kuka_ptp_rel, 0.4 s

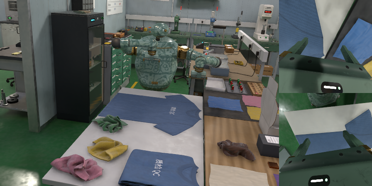R joints 120 21 -86 123 -105 109 -113, 346 -40 1024, 0 0 -100, 0 100 0, 110. L joints 86 62 -65 107 132 -128 89, 483 335 943, 0 0 -100, 0 100 0, 110. Torso joints 250. Base. Camera 2575 -5 1599, -94 -5 -34, -7 100 5

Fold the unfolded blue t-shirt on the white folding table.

R: PTP_REL {A1 0.00, A2 0.06, A3 0.03, A4 0.09, A5 0.01, A6 0.00, A7 0.04}
L: PTP_REL {A1 0.04, A2 0.00, A3 -0.02, A4 0.08, A5 0.03, A6 -0.02, A7 0.09}
SET_base({forward 9.5, left 15.8, turn_left -1.55})
